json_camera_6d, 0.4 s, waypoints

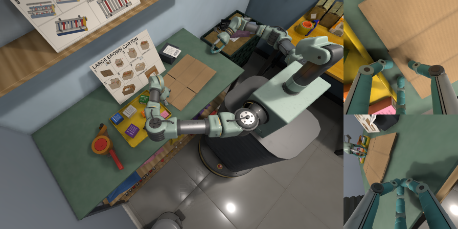R 306 -482 1215, -65 66 37, 52 3 86, 0, tips 0 -8 147, 7 3 148, -6 3 148. L -45 -104 1081, 16 27 95, 64 -76 11, 39, tips 0 27 147, 24 -14 147, -24 -14 147. Base. Camera 1782, -5 -40 -91
{"right": {"position": [0.306, -0.482, 1.215], "rotation": [-0.558, -0.748, 0.360, 0.517, 0.026, 0.856], "gripper": 0.000, "thumb": [0.000, -0.008, 0.147], "index": [0.007, 0.003, 0.148], "middle": [-0.006, 0.003, 0.148]}, "left": {"position": [-0.045, -0.104, 1.081], "rotation": [-0.749, -0.592, 0.296, 0.642, -0.760, 0.105], "gripper": 0.039, "thumb": [0.000, 0.027, 0.147], "index": [0.024, -0.014, 0.147], "middle": [-0.024, -0.014, 0.147]}, "base": [0.000, 0.000, 0.000]}

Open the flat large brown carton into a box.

{"right": {"position": [0.304, -0.474, 1.224], "rotation": [-0.557, -0.748, 0.360, 0.517, 0.026, 0.855], "gripper": 0.000, "thumb": [0.000, -0.004, 0.145], "index": [0.001, -0.001, 0.145], "middle": [-0.001, -0.001, 0.145]}, "left": {"position": [-0.023, -0.129, 1.089], "rotation": [-0.749, -0.592, 0.297, 0.611, -0.791, -0.036], "gripper": 0.000, "thumb": [0.000, -0.002, 0.132], "index": [-0.011, 0.006, 0.124], "middle": [0.010, 0.006, 0.125]}, "base": [0.000, 0.000, 0.000]}
